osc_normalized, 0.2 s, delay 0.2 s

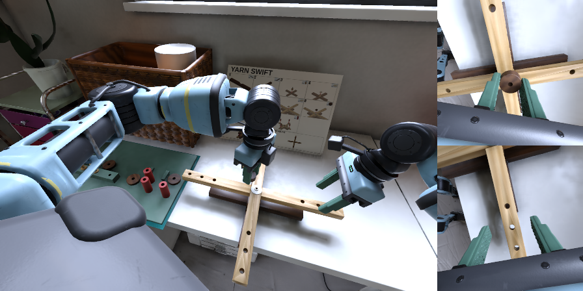R 571 16 110, -13 33 -93, 93 37 0, 62. L 508 190 118, 1 -1 -100, 100 0 1, 31. Base. Head 39 41. Camera 202 53 509, 58 48 -66, 64 -77 0

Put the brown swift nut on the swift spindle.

[-0.039, 0.067, -0.097, 0.000, 0.000, 0.000, -0.13, 0.000, -0.059, -0.027, 0.000, 0.000, 0.000, 1.00, 0.000, 0.000, 0.000, 0.000, 0.000]
